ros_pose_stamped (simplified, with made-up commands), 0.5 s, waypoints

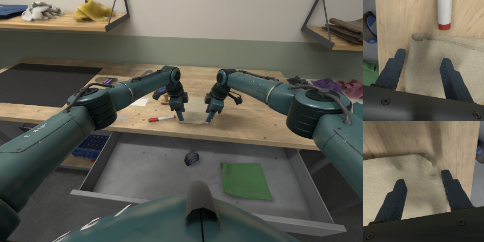R 627 -69 704, 5 20 -98, -100 -1 -5, 50. L 622 57 705, 4 -20 -98, 100 -1 4, 50. Base. Head 6 46. Camera 110 8 1186, 69 7 -72, 10 -100 0
right_pose: {position: {x: 0.6274, y: -0.0690, z: 0.7036}, orientation: {x: -0.709, y: 0.697, z: 0.053, w: 0.088}}
right_gripper: {position: 0.0499}
left_pose: {position: {x: 0.6219, y: 0.0566, z: 0.7047}, orientation: {x: 0.710, y: 0.696, z: -0.057, w: 0.087}}
left_gripper: {position: 0.0500}
base: {forward: 0.0000, left: 0.0000, turn_left: 0.000}
head: {pan: 0.099, tilt: 0.800}

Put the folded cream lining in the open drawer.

right_pose: {position: {x: 0.6280, y: -0.0699, z: 0.6972}, orientation: {x: -0.709, y: 0.698, z: 0.052, w: 0.088}}
right_gripper: {position: 0.0504}
left_pose: {position: {x: 0.6240, y: 0.0574, z: 0.6989}, orientation: {x: 0.710, y: 0.697, z: -0.056, w: 0.088}}
base: {forward: 0.0000, left: -0.0001, turn_left: 0.000}
head: {pan: 0.098, tilt: 0.798}
